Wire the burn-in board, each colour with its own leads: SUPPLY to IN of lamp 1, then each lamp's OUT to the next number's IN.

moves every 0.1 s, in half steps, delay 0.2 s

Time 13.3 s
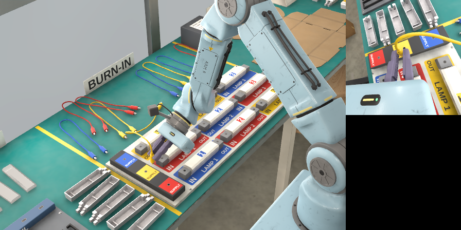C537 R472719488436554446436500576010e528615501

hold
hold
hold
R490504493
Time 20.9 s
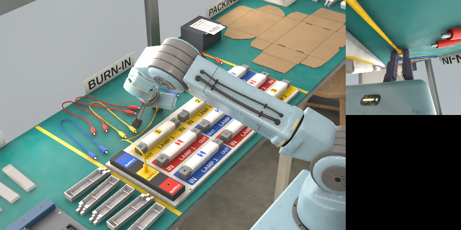C537 R473734564515583553404500527011e491642478

hold
hold
hold
R503480495492504503500
R507460490481508506500
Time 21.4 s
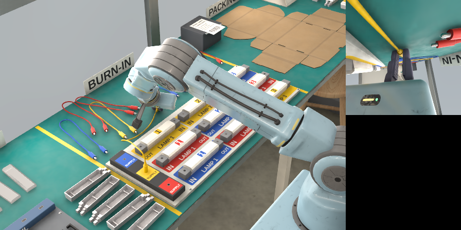C537 R473734564515583553404500527010e491642478

R515462488473510508500
R516476486470512509500
R515482485468512513500
R514484482468512513500
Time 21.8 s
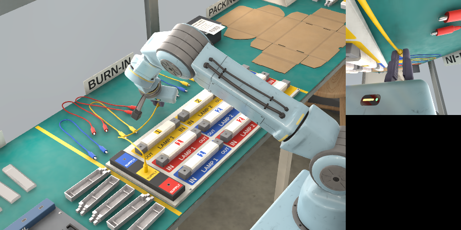C537 R475727562514591539406500533010e499632485

R516486483468512515500
R514488482468512515500
R516488483469512516500
R514488482469514516500
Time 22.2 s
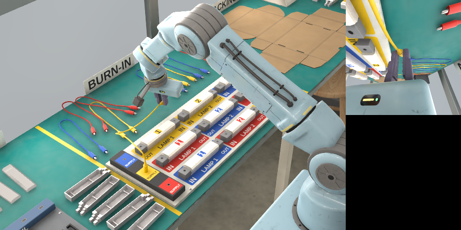C537 R478724558508598519409500541010e507628492

R515486485468514517500
R513486484470512518500
R513488484470512518500
R513488484470512518500
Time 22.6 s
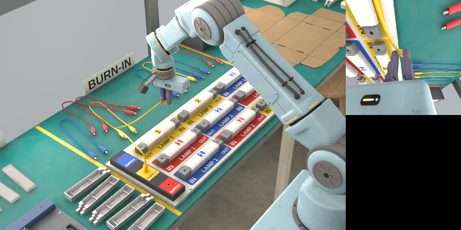C537 R481721555497600495413500550010e517625500

R515486485472512519500
R513484484474512520500
R512484486473512522500
R514484487473512522500
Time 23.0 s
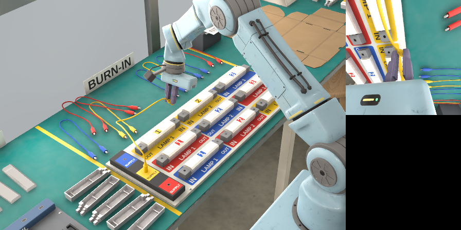C537 R484719551482595474418500558010e526624507

R514486487473514522500
R512488486475514523500
R511494488476512524500
R513500489476512524500
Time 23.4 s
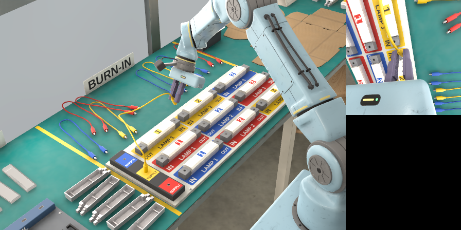C537 R487715547462582457425500566010e539624515

R513508489476512524500
R513514489476512524500
R509514491483510520500
R508514493487508516500
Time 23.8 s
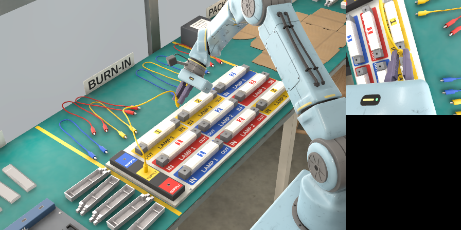C537 R490716545444564448432500573010e548628521

R505510496493504510500
hold
hold
hold
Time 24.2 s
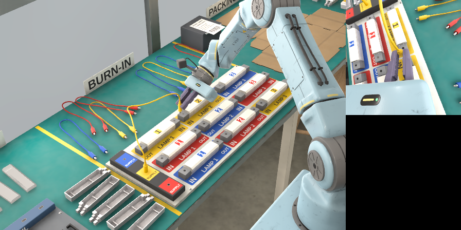C537 R491718543436554446436500576010e552631524

hold
R491504491
R480508483
R478508482
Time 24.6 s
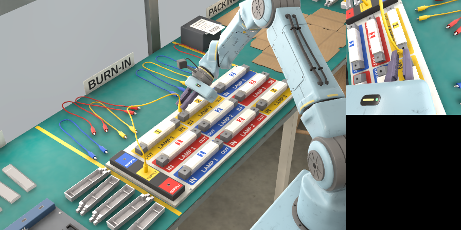C537 R490719543436554446435500576010e552631524

R484508487
R490508493
R496508495
R498508499
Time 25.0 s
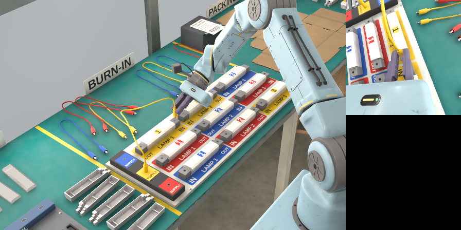C537 R487721540436554446435500576010e549632524

R500508500
R500510500
R500514500
R500518500
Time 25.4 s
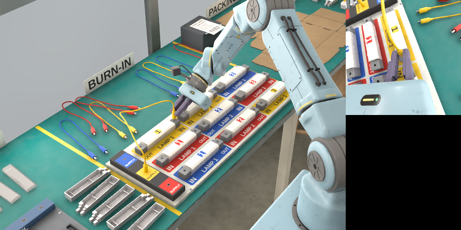C537 R486722539436554446435500576010e549633524

R500522500
R500522500501500498500
hold
R500514500
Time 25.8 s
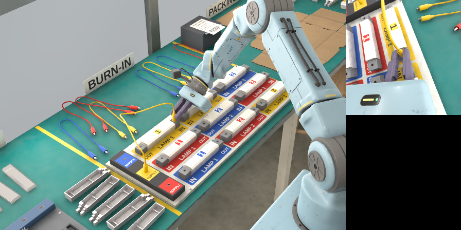C537 R487725540435553445435500576010e549635525

hold
hold
R500508500
R500502500502500496510
R500500500
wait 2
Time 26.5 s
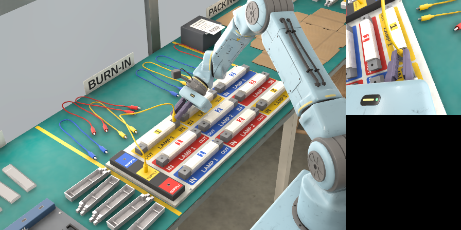C537 R486725540436554446435500576013e548635525

hold
hold
R512476515501502498500
R522450532502504496500
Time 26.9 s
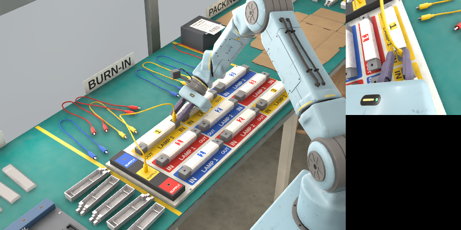C537 R486725540436554446435500576020e548634525

R514426534505510494500
R491414529508516489500
R477410522510520485500
R471418521511522483500
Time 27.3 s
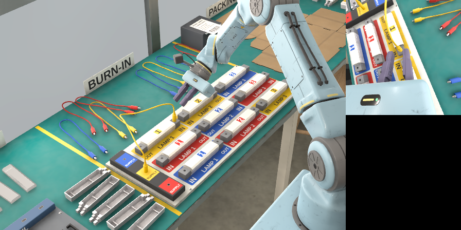C537 R488710546435560453442500581020e549623519

R468442522510526481500
R466470523509528478500
R466492523509526478500
R467498521509526478500
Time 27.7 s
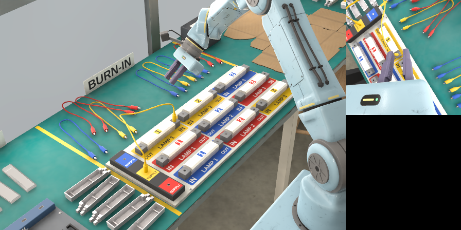C537 R483697550437571468456501590020e545614510

R468502522508526477500
R468502522506528476500
R469504520505526478500
R472506519505526478500
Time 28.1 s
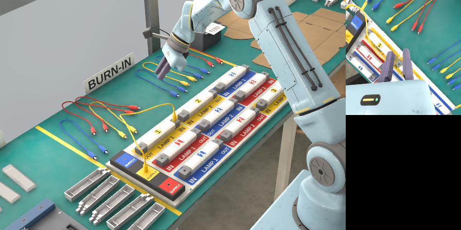C537 R475696555445582485475501597020e535612502

R471510521503526477500
R469516520501526476500
R470532518501526476500
R472546519500526478500
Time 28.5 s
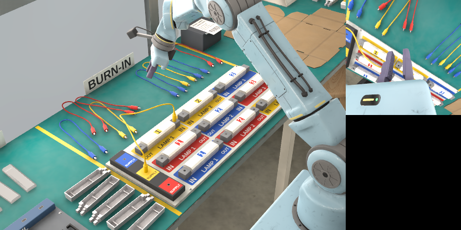C537 R468698561461592498498501600020e520617496

R470558518499526477500
R473566517497528476500
R472578515496526478500
R476584515496522482500
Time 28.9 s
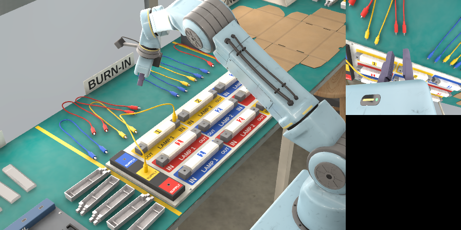C537 R461710565479598504518500598020e507632495

R483580511496516487500
R490560506497510492500
R496530503
hold
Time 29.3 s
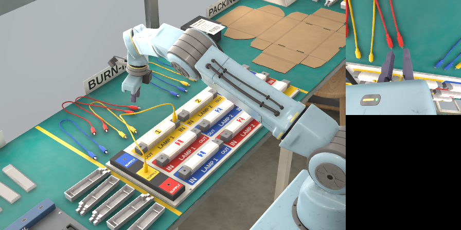C537 R457727567490599503531500595020e500650499

R500500500500500500500
hold
hold
R497510501502498501496
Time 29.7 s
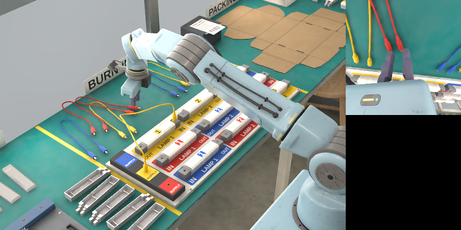C537 R457728567490599503531500595020e500651499

R492522503501496503500
R490526502
R493522501501498503500
R496516500
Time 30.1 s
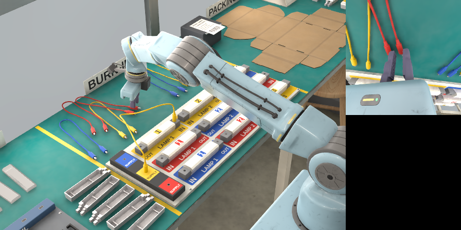C537 R456731567489599503530500595016e500653499

R498512499
hold
R500502500
R500500500500500500484
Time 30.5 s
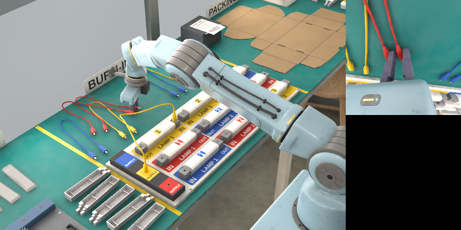C537 R455734567488599504529500596016e500655500

hold
hold
hold
hold
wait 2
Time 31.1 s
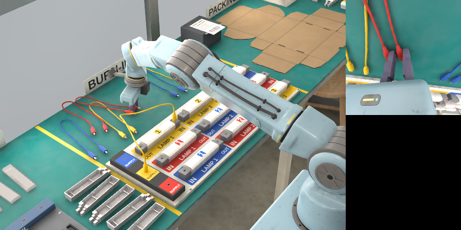C537 R455734567488599504529500596016e500655500

hold
hold
hold
hold
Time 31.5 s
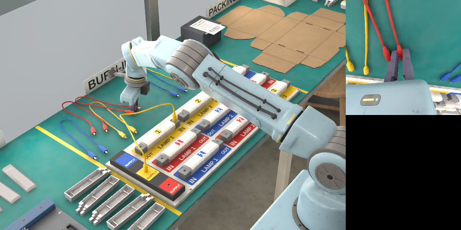C537 R455734567488599504529500596010e500655500

hold
R505490496500496500500
R510478489500490500500
R516476483500484500500
R520486479499480497500
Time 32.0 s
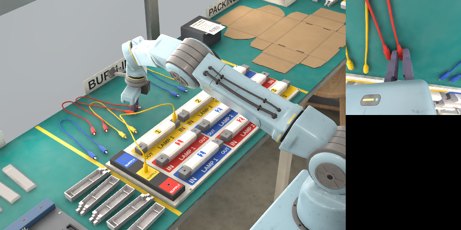C537 R456733567488599503527500596010e500654500

R527494474499476497500
R533498468500470500500
R537500463500468500500
R537502463499468497500
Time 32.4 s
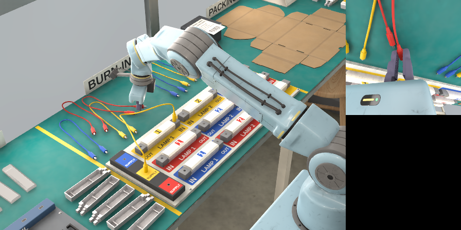C537 R461730562489599501510500599010e501645497

R534510466499470497500
R526520471498474499500
R519520481500482500500
R510512489500492500500
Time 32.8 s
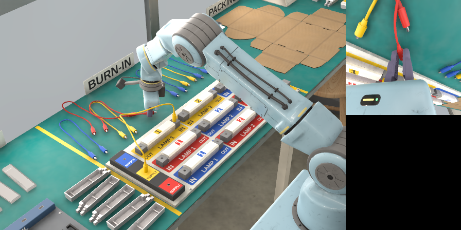C537 R469732554489599499486500599010e504636495

R505506496500496500500
R501502498499498497510
R500500500503500486506
R499498502506500471500
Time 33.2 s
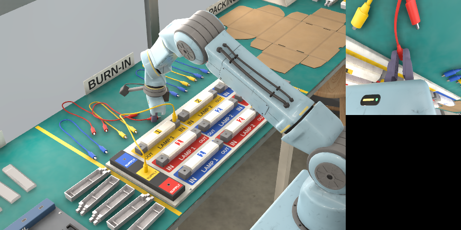C537 R471734552490600498480500598010e505635495

R499500502507500465500
R501502503507500465500
R502502501508500463500
R500500500507500465500
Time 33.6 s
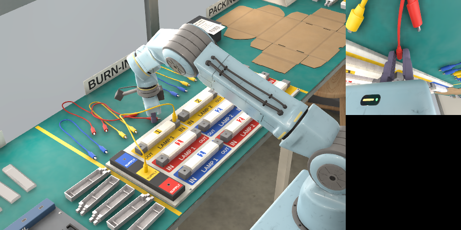C537 R471734552514599503480500598016e496643489

R500500500507500465500
R500502500507500465500
R499504497507500465500
R499506497506500467500
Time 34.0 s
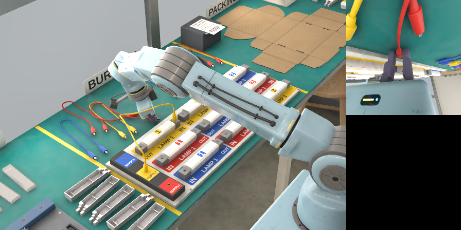C537 R471734552539592508480500598016e490655485

R501506498504500479500
R500508500501500494484
hold
hold
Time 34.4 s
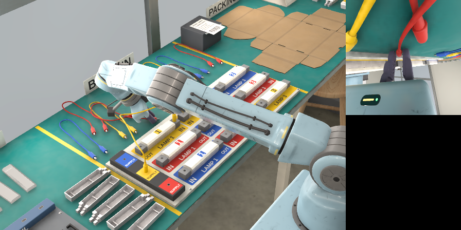C537 R471734552554584511480500598016e488663484

hold
hold
hold
hold
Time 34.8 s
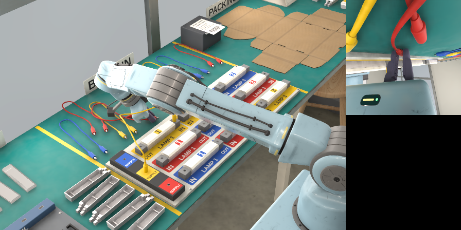C537 R471734552554583511480500598010e488663484

hold
R501478498497498505500
R501446494497496510500
R504416484496494516500
R504408475495490522500
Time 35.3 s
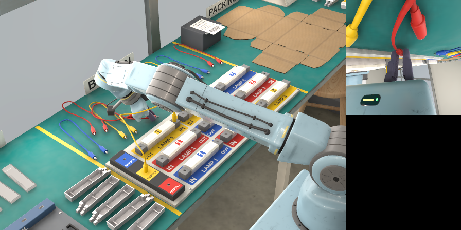C537 R471730552552585511479500598010e488661484

R504402471493488526500
R505404469492488528500
R505414469491488529500
R505420464488486532500
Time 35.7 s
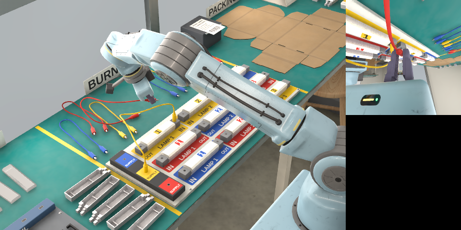C537 R472710546536593511472500596010e492637477

R506446463488484532500
R505472464489486530500
R505488464487486529500
R506494463484486530500
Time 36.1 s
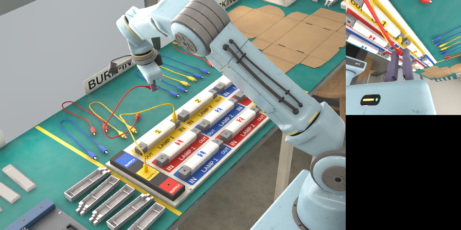C537 R473696538512599505461500592010e505615472

R508496463484486530500
R507496461484486530500
R507494461483486527500
R506496463482486526500
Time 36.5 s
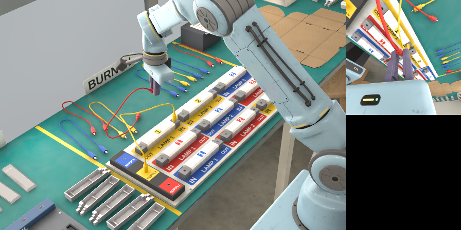C537 R475695530489599494451500587010e516605473

R506496463481484528500
R509496462481484528500
R510496460479486527500
R508498459479486527500
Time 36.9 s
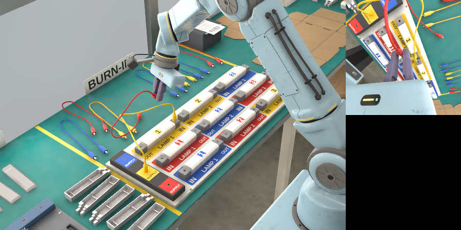C537 R476694521471593479441500581010e526599477

R509502462480486526500
R509512462478486525500
R510540464477486522500
R509568466480486521500e505544568
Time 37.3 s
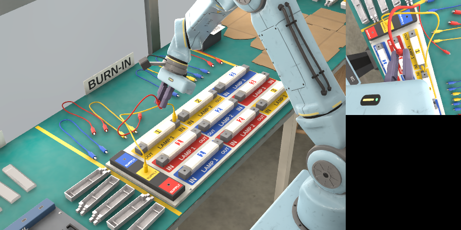C537 R478694512456581461433500574010e534598482

R508586468480488521500
R510590469481490519500
R509576475484492514500
R508556481488494510500
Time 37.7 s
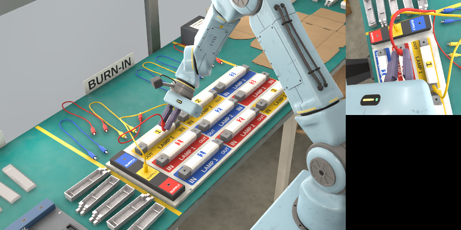C537 R480712504449564443425500567010e534611500

R503530490495496504500
R500510496
hold
hold
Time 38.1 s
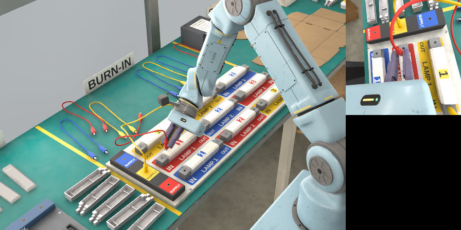C537 R481720501448559438423500564010e533618507

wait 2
R492506494498500499500
R486510488
R485510485498500499500
R489508487499500497500
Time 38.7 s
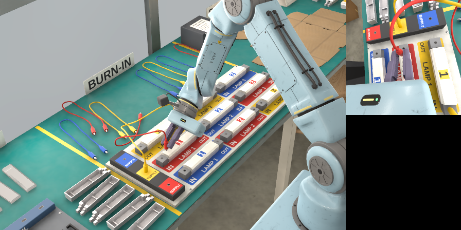C537 R480721500448559438423501564010e532619507

R492508494
R496508498
R500506500
R500508500
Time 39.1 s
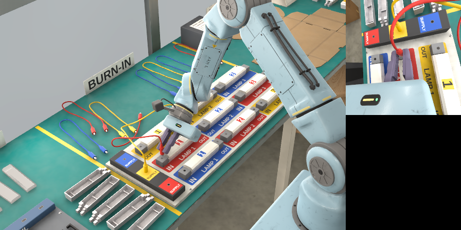C537 R478722498449559437423502564010e530620506

R500512500
R500514500
R500518500
R500522500500500500500
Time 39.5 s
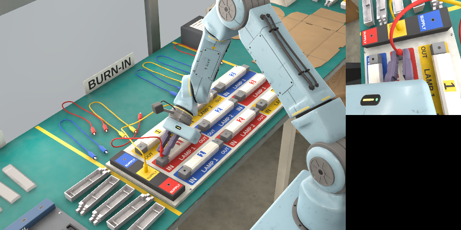C537 R478724498449559437423502564011e530621507

R500520500
hold
R500516500
hold
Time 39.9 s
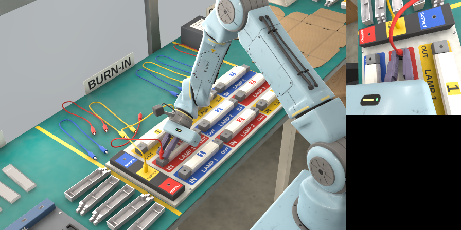C537 R478726498448558437423502564010e529623509

hold
R500508500
R500502500502500496510
hold
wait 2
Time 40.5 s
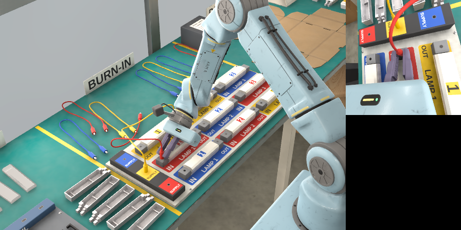C537 R478726498449558437423502564017e529623508

hold
hold
R510474519504498502500
R519448537506496501500
R514422541512492495500
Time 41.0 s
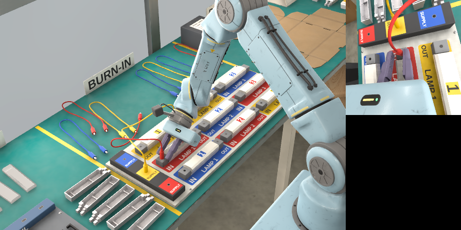C537 R478726498449559437423502564021e529623508

R498410535518488487500
R489404530523486483500
R486412531525484482500
R483440532527484483500
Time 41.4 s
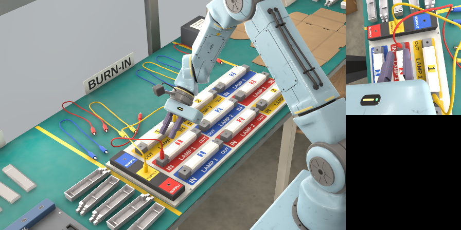C537 R480711506455566440420500560021e533611500

R482468531530482482500
R482490534530482482500
R482500534529482484500
R482504534530482486500
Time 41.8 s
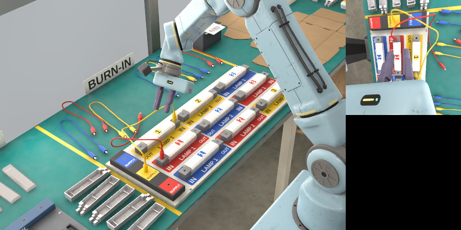C537 R476696514474585453412500548021e529604488

R482504534532484487500
R481504535533484488500
R481504535533482488500
R481502535533482488500
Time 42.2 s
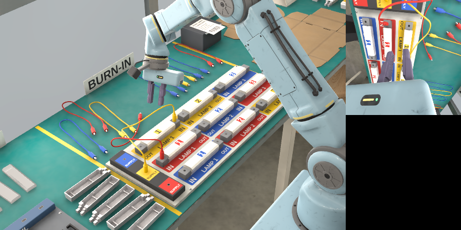C537 R472697522489595472407500536021e522606484

R481502535532482490500
R481502535533484493500
R481504535533484493500
R481510537535484494500
